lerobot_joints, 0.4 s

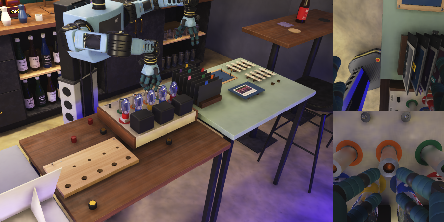R joints 101 15 -110 115 89 -73 33, 345 0 163, 6 -3 -100, 42 91 0, 19, tips 18 -18 131, 19 17 131, -19 18 131, -19 -18 131. L joints 101 90 -85 117 -83 104 6, 372 400 305, 0 0 -100, 93 -37 0, 112, tips 19 66 131, 19 -66 131, -19 -66 131, -19 66 131. Torso joints 733. Base. Camera 971 -1296 952, -32 78 -54, 91 41 7
{"right_j1.pos": 100.9, "right_j2.pos": 15.3, "right_j3.pos": -109.7, "right_j4.pos": 114.8, "right_j5.pos": 89.5, "right_j6.pos": -72.7, "right_j7.pos": 33.3, "right_grip.pos": 17, "right_thumb_x.pos": 18.3, "right_thumb_y.pos": -17.7, "right_thumb_z.pos": 131.1, "right_index_x.pos": 18.6, "right_index_y.pos": 17.1, "right_index_z.pos": 131.3, "right_middle_x.pos": -18.6, "right_middle_y.pos": 17.6, "right_middle_z.pos": 130.9, "right_ring_x.pos": -18.6, "right_ring_y.pos": -17.5, "right_ring_z.pos": 131.0, "left_j1.pos": 101.0, "left_j2.pos": 90.2, "left_j3.pos": -85.1, "left_j4.pos": 117.1, "left_j5.pos": -82.7, "left_j6.pos": 104.1, "left_j7.pos": 5.8, "left_grip.pos": 100, "left_thumb_x.pos": 18.6, "left_thumb_y.pos": 66.1, "left_thumb_z.pos": 131.0, "left_index_x.pos": 18.6, "left_index_y.pos": -66.1, "left_index_z.pos": 131.0, "left_middle_x.pos": -18.6, "left_middle_y.pos": -66.1, "left_middle_z.pos": 131.0, "left_ring_x.pos": -18.6, "left_ring_y.pos": 66.1, "left_ring_z.pos": 131.0, "t1.pos": 733.3, "forward.pos": 0.0, "left.pos": 0.0, "turn_left.pos": 0.0}

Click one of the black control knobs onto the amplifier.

{"right_j1.pos": 104.4, "right_j2.pos": 12.1, "right_j3.pos": -103.6, "right_j4.pos": 109.9, "right_j5.pos": 96.4, "right_j6.pos": -78.4, "right_j7.pos": 39.6, "right_grip.pos": 39, "right_thumb_x.pos": 18.3, "right_thumb_y.pos": -29.7, "right_thumb_z.pos": 131.1, "right_index_x.pos": 18.6, "right_index_y.pos": 30.1, "right_index_z.pos": 131.3, "right_middle_x.pos": -18.6, "right_middle_y.pos": 29.6, "right_middle_z.pos": 130.9, "right_ring_x.pos": -18.6, "right_ring_y.pos": -29.5, "right_ring_z.pos": 131.0, "left_j1.pos": 100.9, "left_j2.pos": 90.3, "left_j3.pos": -85.1, "left_j4.pos": 117.1, "left_j5.pos": -82.7, "left_j6.pos": 104.0, "left_j7.pos": 5.7, "left_grip.pos": 100, "left_thumb_x.pos": 18.6, "left_thumb_y.pos": 66.1, "left_thumb_z.pos": 131.0, "left_index_x.pos": 18.6, "left_index_y.pos": -66.1, "left_index_z.pos": 131.0, "left_middle_x.pos": -18.6, "left_middle_y.pos": -66.1, "left_middle_z.pos": 131.0, "left_ring_x.pos": -18.6, "left_ring_y.pos": 66.2, "left_ring_z.pos": 131.0, "t1.pos": 733.4, "forward.pos": 0.0, "left.pos": 0.0, "turn_left.pos": 0.0}
